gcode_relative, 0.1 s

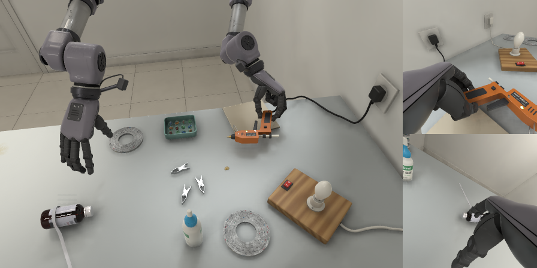R 620 -56 879, 0 -1 -100, 100 -1 0, 96, tips 15 -12 123, 26 105 124, 5 106 125, -16 106 122, -40 102 103. L 337 350 813, 43 0 -90, -1 -100 0, 23, tips 14 -28 124, 22 -66 125, 5 -66 125, -12 -43 56, -28 -40 51. Camera 959 326 1376, -65 -20 -73, -24 97 -5

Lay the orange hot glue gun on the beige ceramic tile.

T2 G91 G1 X-21.1 Y-0.9 Z-0.8 A0.1 B0.2 C-2.5 S8.7
